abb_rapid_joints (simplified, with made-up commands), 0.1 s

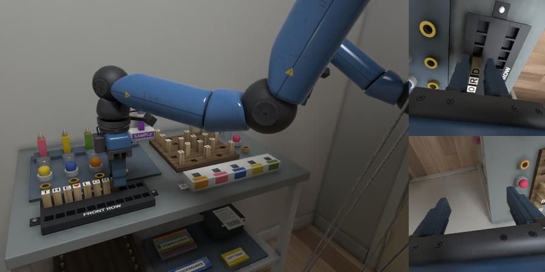R joints -19 5 117 0 -111 19, 455 -85 1028, 17 6 -98, -1 100 6, 94. L joints 43 13 84 0 -96 47, 404 512 904, 1 0 -100, -100 1 -1, 27. Torso joints 808. Base. Camera -182 630 1255, 79 -47 -38, -49 -87 6
T_ROB_R: MoveAbsJ [-19.1,4.9,116.6,0.1,-111.3,19.0], v10, fine, tool0;
T_ROB_R: g_MoveTo 94.0;
T_ROB_L: MoveAbsJ [42.5,12.9,83.7,0.0,-96.3,47.2], v10, fine, tool0;
T_ROB_L: g_MoveTo 27.3;
Set_torso [808.1];
Set_base [0.0,0.0,0.0];

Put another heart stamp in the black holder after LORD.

T_ROB_R: MoveAbsJ [-19.0,4.9,116.6,0.1,-111.3,19.0], v10, fine, tool0;
T_ROB_L: MoveAbsJ [40.6,12.3,88.8,0.0,-100.8,46.6], v300, fine, tool0;
Set_base [0.0,-0.1,0.0];
